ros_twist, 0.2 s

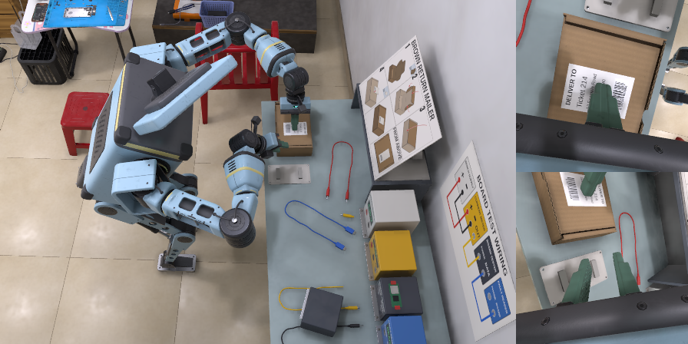R 511 -41 145, 65 33 -68, 73 -2 68, 30. L 571 94 79, 1 -35 -94, -100 1 -1, 0. Base. Camera 401 -1023 1679, 1 50 -87, 100 -3 0

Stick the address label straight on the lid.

right_twist: {linear: {x: 0.002, y: -0.061, z: 0.016}, angular: {x: 0.00, y: 0.16, z: 0.00}}
right_gripper: {position: 0.030}
left_twist: {linear: {x: -0.006, y: -0.001, z: 0.047}, angular: {x: 0.00, y: 0.00, z: 0.00}}
left_gripper: {position: 0.000}
cmd_vel: {linear: {x: 0.000, y: 0.000}, angular: {z: 0.00}}
